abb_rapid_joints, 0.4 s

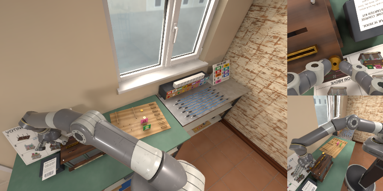R joints -54 69 17 45 -40 80 -43, 429 655 190, 0 1 -100, 4 100 1, 12, tips 0 -19 176, 30 125 157, 0 17 178, -30 122 159. Torso joints 871. Base. Camera 20 144 964, 71 -11 -70, -15 -99 0
MoveAbsJ [-53.9,68.9,17.3,45.3,-39.9,79.5,-43.4], vmax, fine, tool0;
g_MoveTo 11.9;
Set_thumb [0.0,-18.5,176.2];
Set_index [30.3,124.6,157.0];
Set_middle [0.0,16.7,178.1];
Set_ring [-30.3,122.2,159.3];
Set_torso [871.4];
Set_base [0.0,0.0,0.0];

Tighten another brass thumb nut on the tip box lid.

MoveAbsJ [-55.8,68.3,12.0,45.4,-34.5,79.4,-10.5], vmax, fine, tool0;
g_MoveTo 12.1;
Set_thumb [0.0,-18.7,176.4];
Set_index [30.3,125.2,156.6];
Set_middle [0.0,16.7,178.4];
Set_ring [-30.3,125.3,156.2];
